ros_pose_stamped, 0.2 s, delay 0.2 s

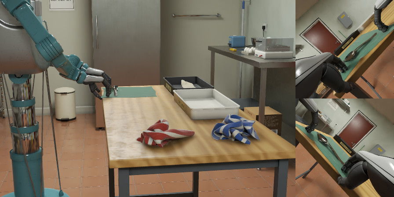R 419 -121 5, 40 6 -92, 91 13 40, 22, tips 15 30 123, 21 65 124, 4 67 124. L 423 96 4, 36 -5 -93, -92 13 -36, 42, tips 15 -18 125, 21 -73 126, 4 -76 125. Base. Camera 369 -2222 437, 13 97 -21, 99 -13 -1
right_pose: {position: {x: 0.4189, y: -0.1213, z: 0.0053}, orientation: {x: 0.641, y: 0.739, z: 0.156, w: 0.134}}
right_gripper: {position: 0.0215}
right_thumb: {thumb_x: 0.0153, thumb_y: 0.0297, thumb_z: 0.1229}
right_index: {index_x: 0.0205, index_y: 0.0652, index_z: 0.1244}
right_middle: {middle_x: 0.0045, middle_y: 0.0673, middle_z: 0.1240}
left_pose: {position: {x: 0.4233, y: 0.0958, z: 0.0043}, orientation: {x: -0.644, y: 0.742, z: -0.139, w: 0.121}}
left_gripper: {position: 0.0419}
left_thumb: {thumb_x: 0.0152, thumb_y: -0.0177, thumb_z: 0.1246}
left_index: {index_x: 0.0212, index_y: -0.0735, index_z: 0.1257}
left_middle: {middle_x: 0.0042, middle_y: -0.0757, middle_z: 0.1254}
base: {forward: 0.0000, left: 0.0000, turn_left: 0.000}

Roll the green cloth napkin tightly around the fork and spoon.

right_pose: {position: {x: 0.4156, y: -0.1224, z: 0.0029}, orientation: {x: 0.635, y: 0.731, z: 0.187, w: 0.165}}
right_gripper: {position: 0.0148}
right_thumb: {thumb_x: 0.0159, thumb_y: 0.0329, thumb_z: 0.1234}
right_index: {index_x: 0.0206, index_y: 0.0611, index_z: 0.1240}
right_middle: {middle_x: 0.0045, middle_y: 0.0658, middle_z: 0.1247}
left_pose: {position: {x: 0.4176, y: 0.0959, z: 0.0038}, orientation: {x: -0.636, y: 0.733, z: -0.183, w: 0.161}}
left_gripper: {position: 0.0273}
left_thumb: {thumb_x: 0.0152, thumb_y: -0.0250, thumb_z: 0.1246}
left_index: {index_x: 0.0212, index_y: -0.0659, index_z: 0.1257}
left_middle: {middle_x: 0.0042, middle_y: -0.0675, middle_z: 0.1254}
